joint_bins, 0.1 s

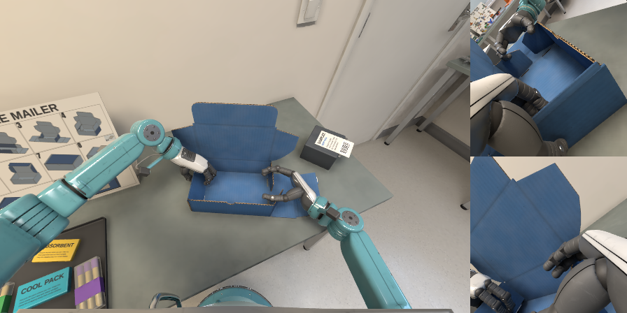R joints -3 13 -6 95 106 -42 -15, 430 -92 81, 8 99 -11, 99 -7 9, 61, tips 15 9 124, 21 85 125, 4 85 125. L joints 47 29 -49 82 79 -74 -61, 469 116 35, 0 0 -100, 5 100 0, 26, tips 16 -29 123, 22 -69 124, 5 -71 124. Torso joints 312. Base. Head 0 52. Camera 138 0 581, 62 0 -79, 0 -100 0

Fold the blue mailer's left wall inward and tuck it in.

128 128 128 128 128 128 128 166 128 128 128 128 128 128 128 128 128 128 128 128 127 128 128 127 19 128 127 128 128 129 128 128 129 128 128 128 128 128 128 128
